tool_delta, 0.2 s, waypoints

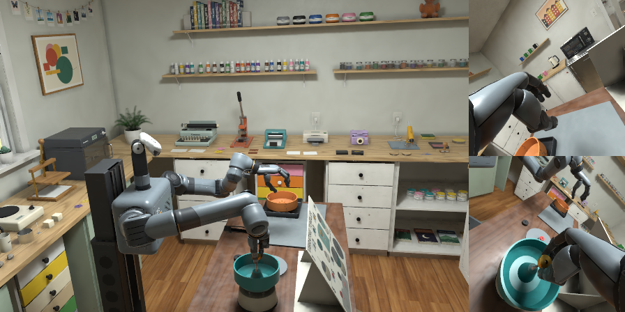R 41 758 1203, 0 100 1, 21 -1 98, 22, tips 17 26 124, 25 66 125, 6 63 124, -14 43 56. L 174 698 1664, 45 89 3, -89 45 -7, 44, tips 16 -17 123, 26 -77 125, 6 -77 125, -15 -77 121. Base. Camera 943, -1 31 95, 100 5 0

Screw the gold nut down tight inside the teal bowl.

R500499514500500500485t502517496i499488496m500494498r500500500 L500500500500500500501t500500500i500500501r500500500 B500500500
